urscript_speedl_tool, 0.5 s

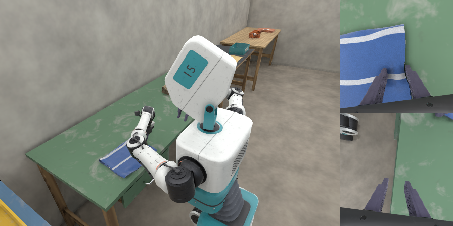R 67 750 1161, -15 98 10, -81 -18 56, 40. L -199 864 1028, -23 97 5, 57 9 82, 45. Base. Camera 1681, -1 52 85, 100 2 0

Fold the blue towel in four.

speedl(in_tool([0.000, 0.000, 0.000, 0.00, 0.00, 0.00]), a=5) # right
rq_move(175) # right
speedl(in_tool([0.000, -0.010, 0.002, 0.01, 0.00, 0.00]), a=5) # left
rq_move(177) # left
set_base([0.000, 0.000, 0.000])
